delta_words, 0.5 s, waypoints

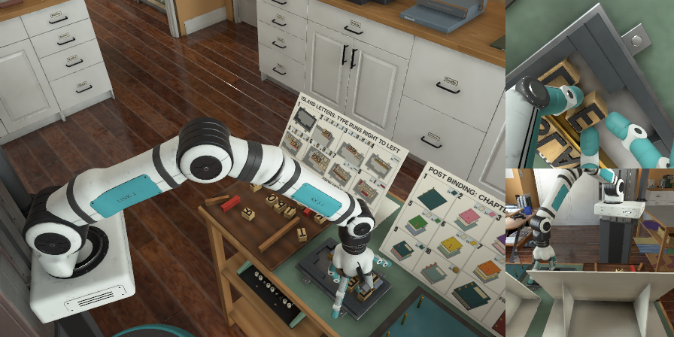R 216 1018 628, 5 100 -6, -66 8 75, 30, tips 0 -23 147, 111 -36 131, 13 19 147, -14 19 147, -110 -36 132. Base. Camera 1057, -3 68 73, 100 5 0

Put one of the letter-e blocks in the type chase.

R right 7 up 4 near 7 tipnear 11 cw 1 tipright 9 close 1t500500500i501500499m500500500r500500500l496499497 B500500500
